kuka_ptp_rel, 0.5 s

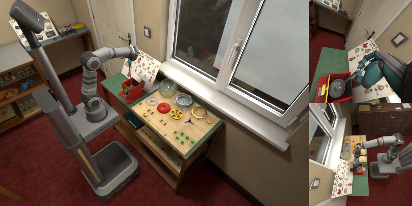R joints 3 8 4 101 40 61 -63, 459 118 1112, -17 13 -98, 63 77 -1, 0, tips 14 29 89, 18 44 91, 6 37 59. Torso joints 586. Base. Camera -182 -845 1920, 47 49 -74, 73 -69 0

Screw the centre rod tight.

PTP_REL {A1 6.40, A2 -10.97, A3 18.89, A4 10.56, A5 -44.45, A6 -18.03, A7 85.39}
SET_middle({middle_x 0.1, middle_y 0.1, middle_z -3.0})
